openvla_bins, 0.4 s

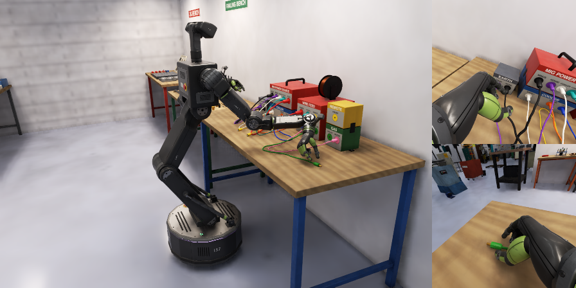R 482 65 1553, 35 89 -30, -87 20 -45, 18, tips 15 23 125, 15 70 125, 6 43 75, -10 40 66, -22 39 59. L 193 -404 2357, 65 72 -24, -61 31 -73, 19, tips 15 -23 124, 15 -70 126, 6 -43 74, -10 -40 66, -21 -39 60. Base. Camera 1457, -5 -94 -34

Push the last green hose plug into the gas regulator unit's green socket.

131 133 123 128 125 125 11 128 134 127 129 123 127 128 128 127 128 128 127 129 128 128 128 128 128 128 128 128 49 128 128 128 128 128 128 128 128 128 128 128 128 128 128 128 128 128 128
